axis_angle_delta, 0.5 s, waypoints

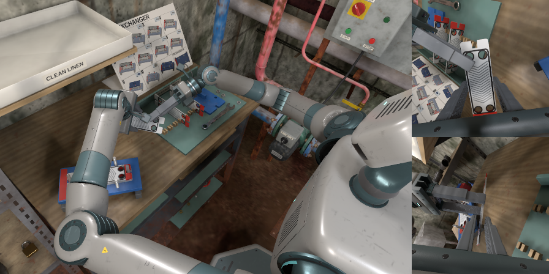R 667 -179 124, 41 80 -44, 19 -54 -82, 20. L 711 -143 118, 18 -54 -82, -27 77 -57, 59. Base. Camera 231 381 848, 24 -61 -75, -87 -48 11

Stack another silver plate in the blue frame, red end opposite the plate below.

right position: -0.9 -1.7 0.8; rotation: -0.91 0.25 -0.33 0.7
left position: 0.2 0.9 -0.1; rotation: 0.87 0.31 0.38 0.6; gripper: 5.3
base: 0.0 0.0 0.0
